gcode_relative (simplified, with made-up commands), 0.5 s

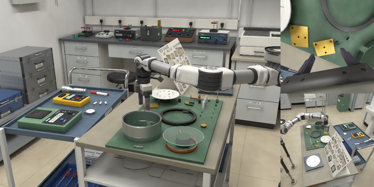R 828 103 59, -1 0 -100, -64 77 0, 84. Base. Camera 341 1399 632, 34 -87 -35, -93 -36 -2

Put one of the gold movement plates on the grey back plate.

G91 G1 X7.7 Y-5.0 Z-30.7 A-0.4 B-0.2 C0.0 S84.0
